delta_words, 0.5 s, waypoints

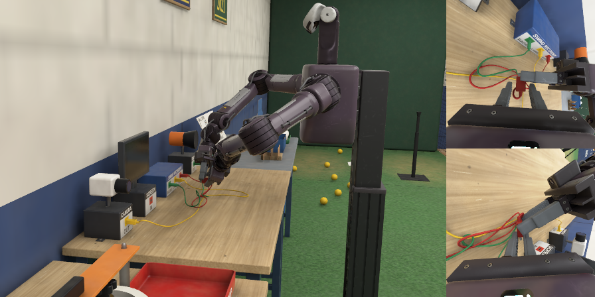R -74 459 1854, -13 71 -70, -13 -71 -69, 11. L -48 458 1834, -36 62 69, 12 -70 70, 36. Base. Camera 558, 0 18 98, 100 -2 0

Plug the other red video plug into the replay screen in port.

R right 0 close 11 L left 2 down 5 away 6 tipaway 0 close 36 B500500500
